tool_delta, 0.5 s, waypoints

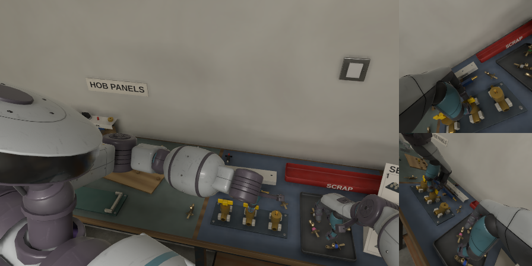R 371 857 655, -8 99 9, -19 -11 98, 28, tips 21 24 153, 22 91 155, 9 54 93. L 153 867 757, 1 100 5, -17 5 -98, 0, tips 22 -43 153, 25 -72 155, 9 -56 78. Base. Camera 954, -2 59 81, 100 3 0

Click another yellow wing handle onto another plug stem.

R500500500500500500499t500501500i500499500m500500500 L500501509500500500500t506457478i508542476m500500501 B500500500
